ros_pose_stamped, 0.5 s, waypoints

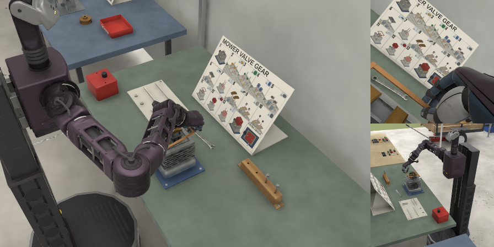R 438 -253 182, 11 10 -99, 99 5 12, 3, tips 13 31 104, 20 46 106, 6 47 105, -9 36 47, -18 35 43. Base. Camera -35 -1000 1080, 37 61 -70, 86 -51 1
pose: {position: {x: 0.4377, y: -0.2526, z: 0.1816}, orientation: {x: 0.686, y: 0.723, z: 0.076, w: 0.005}}
gripper: {position: 0.0033}
thumb: {thumb_x: 0.0128, thumb_y: 0.0305, thumb_z: 0.1043}
index: {index_x: 0.0204, index_y: 0.0463, index_z: 0.1056}
middle: {middle_x: 0.0058, middle_y: 0.0466, middle_z: 0.1051}
ring: {ring_x: -0.0088, ring_y: 0.0360, ring_z: 0.0467}
little: {little_x: -0.0183, little_y: 0.0349, little_z: 0.0430}
base: {forward: 0.0000, left: 0.0000, turn_left: 0.000}

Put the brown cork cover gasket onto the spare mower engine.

pose: {position: {x: 0.4376, y: -0.2520, z: 0.1606}, orientation: {x: 0.690, y: 0.718, z: 0.088, w: 0.016}}
gripper: {position: 0.0000}
thumb: {thumb_x: 0.0140, thumb_y: 0.0395, thumb_z: 0.1013}
index: {index_x: 0.0186, index_y: 0.0418, index_z: 0.1035}
middle: {middle_x: 0.0049, middle_y: 0.0420, middle_z: 0.1031}
ring: {ring_x: -0.0090, ring_y: 0.0362, ring_z: 0.0463}
little: {little_x: -0.0178, little_y: 0.0341, little_z: 0.0438}
base: {forward: 0.0001, left: 0.0001, turn_left: 0.000}
